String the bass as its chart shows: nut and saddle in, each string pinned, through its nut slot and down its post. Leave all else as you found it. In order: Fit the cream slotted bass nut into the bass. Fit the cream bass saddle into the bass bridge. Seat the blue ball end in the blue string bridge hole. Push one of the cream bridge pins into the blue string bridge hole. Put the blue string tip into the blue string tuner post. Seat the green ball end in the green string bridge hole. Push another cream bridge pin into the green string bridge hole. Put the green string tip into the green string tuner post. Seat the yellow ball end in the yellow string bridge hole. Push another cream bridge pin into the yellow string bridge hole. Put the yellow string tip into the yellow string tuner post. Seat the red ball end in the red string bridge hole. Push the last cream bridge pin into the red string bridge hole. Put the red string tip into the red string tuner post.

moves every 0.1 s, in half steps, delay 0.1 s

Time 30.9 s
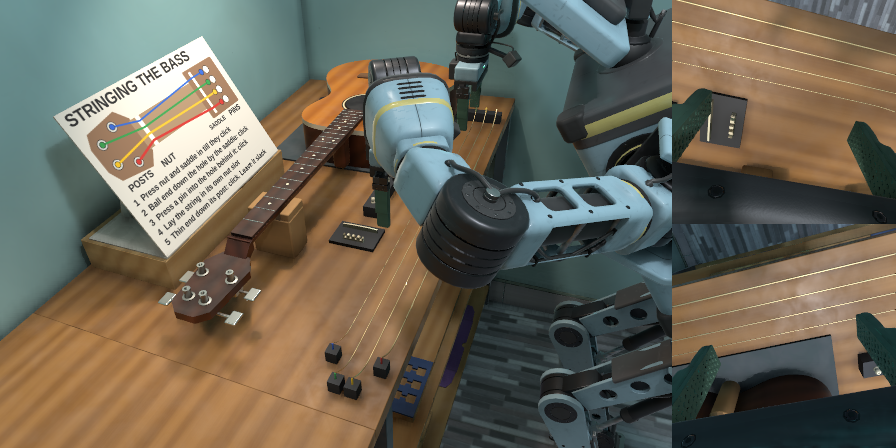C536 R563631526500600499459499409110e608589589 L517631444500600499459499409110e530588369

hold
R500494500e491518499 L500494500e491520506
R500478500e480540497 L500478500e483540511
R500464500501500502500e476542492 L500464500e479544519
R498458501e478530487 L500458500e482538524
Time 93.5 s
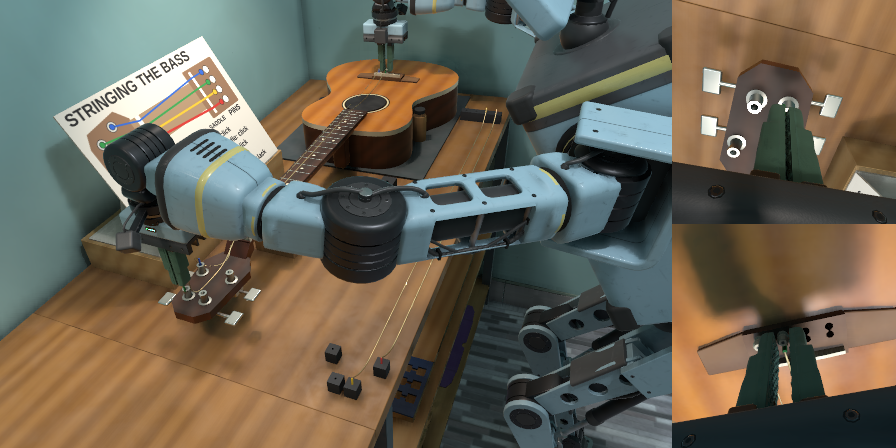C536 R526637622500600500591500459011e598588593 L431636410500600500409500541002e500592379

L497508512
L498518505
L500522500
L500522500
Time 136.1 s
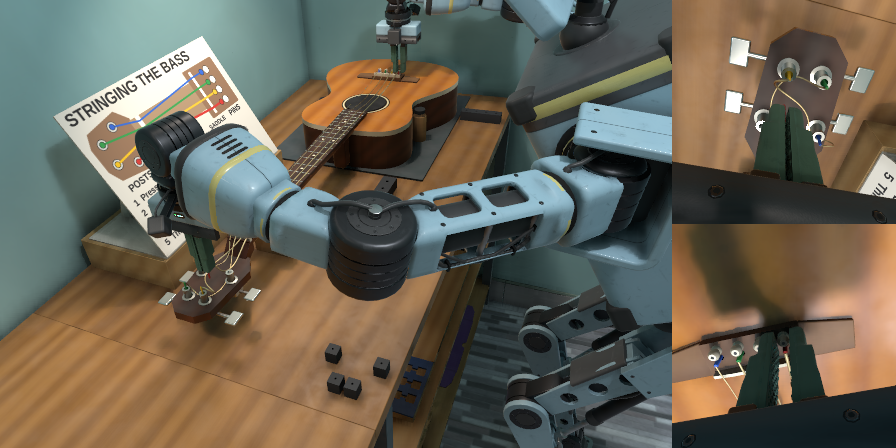C536 R534637618501600500592499460011e608589598 L440635415500600500409500541002e503594372

L517502518
L520500515
L522500510
L521502508
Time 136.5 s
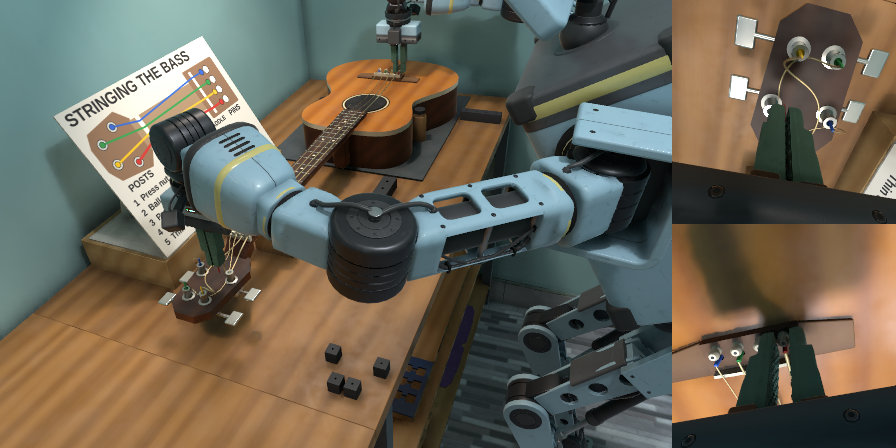C536 R534637618500600500592500460011e609589598 L444635419500600500409500541002e503594370

L513510505
L503518503
L498522501
L498522501
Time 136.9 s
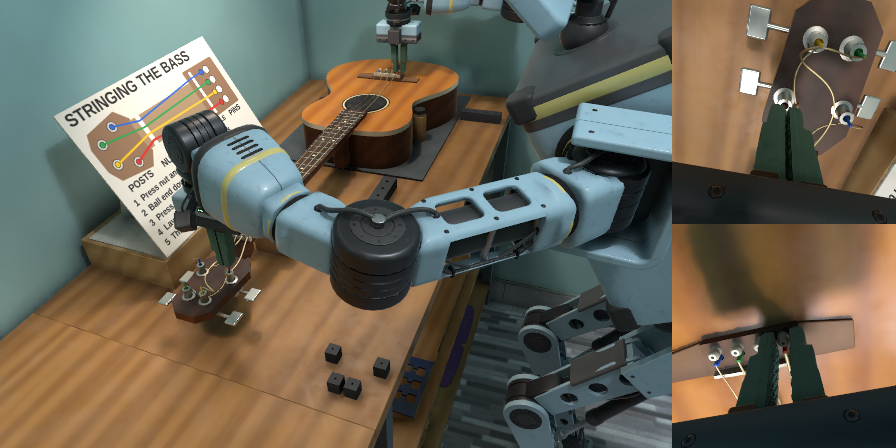C536 R534637618500600500592500460011e609589598 L447637420500600500409500541002e504595369

L499524498
L499524498
L499522498
hold
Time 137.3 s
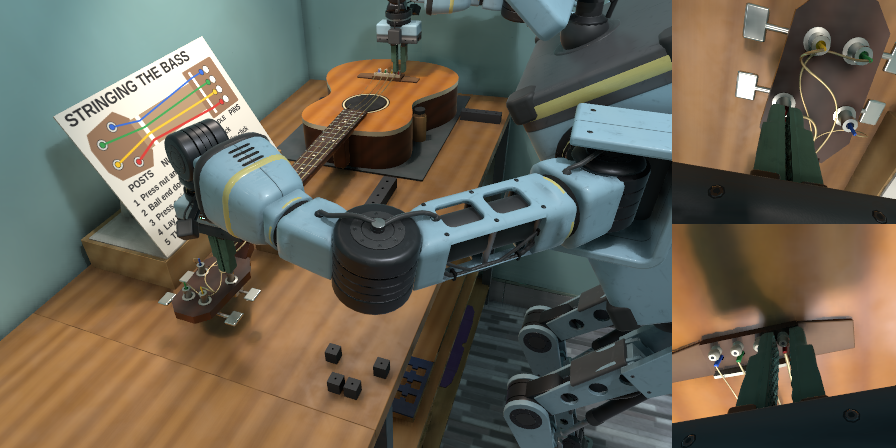C536 R535636619500600500592500460011e609589598 L446641420500600501409499541002e504597369

hold
R498486501 L499506498
R498470501500500500540 L499500498499500498510
R493454503500500500540
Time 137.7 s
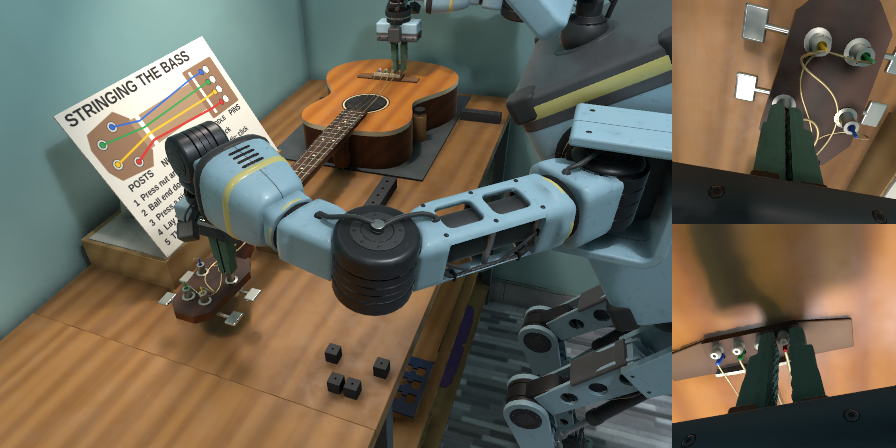C536 R534633619500600500592500460012e608588597 L446641420500600500409500541003e504597369

R486446509500500500540 L500498500
R478446514500500500540 L500486500
R475452518500500500540 L498472501
R479464516502500499535 L496460500
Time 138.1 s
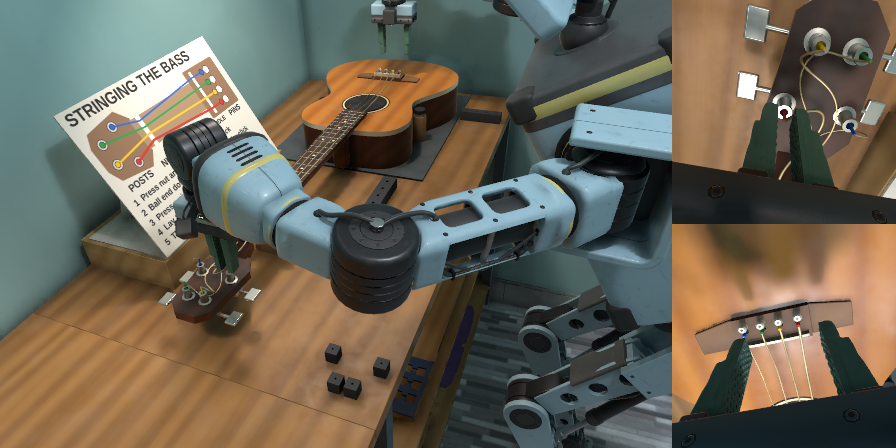C536 R530622621500600499592500460070e601583594 L446638420500600500409500541012e504596370

R486476513 L492450497500500500540
R494488507 L481442491500500500540
L469440486500500500540
L467446485500500500540
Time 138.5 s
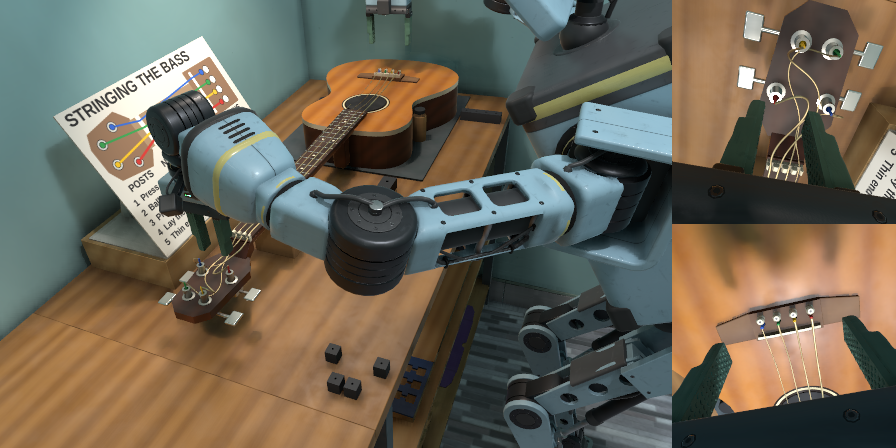C536 R529618623500600500592500460090e597582592 L442626418500600501409500541046e502591374

L470456487498500501540
L476468491498500501530
L484478494
hold
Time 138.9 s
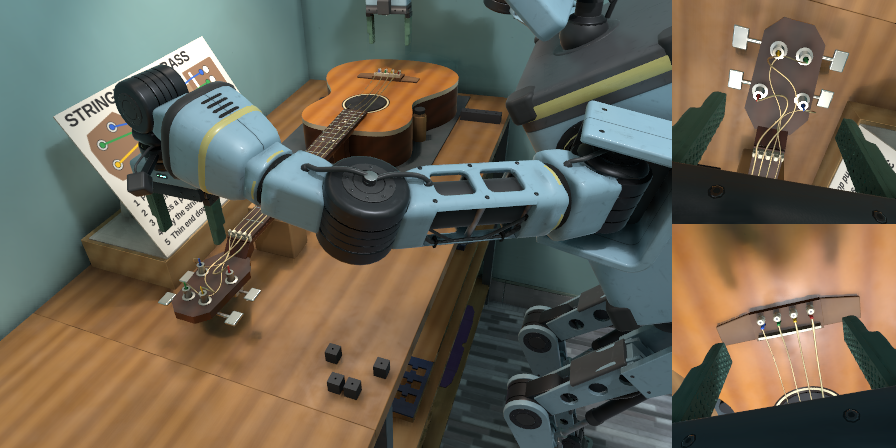C536 R529619623500600500592500460090e597582592 L437618416500600500409500541090e501586380

L497498499
hold
L500500500
hold
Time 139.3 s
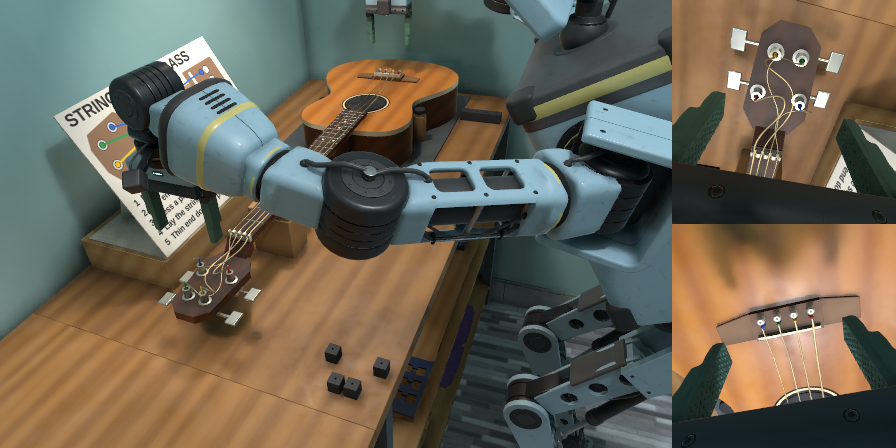C536 R529619623500600500592500460090e597582592 L436618416500600500409500541090e501586380

hold
hold
hold
hold
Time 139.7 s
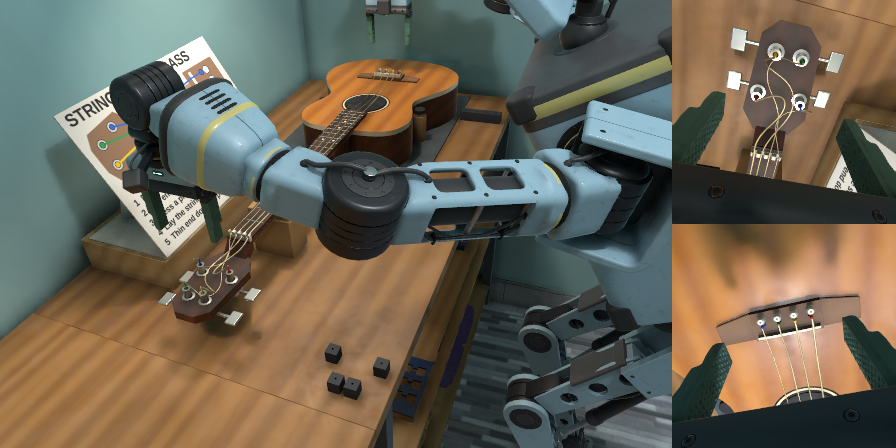C536 R529619623500600500592500460090e597582592 L436618416500600500409500541090e501586380

done
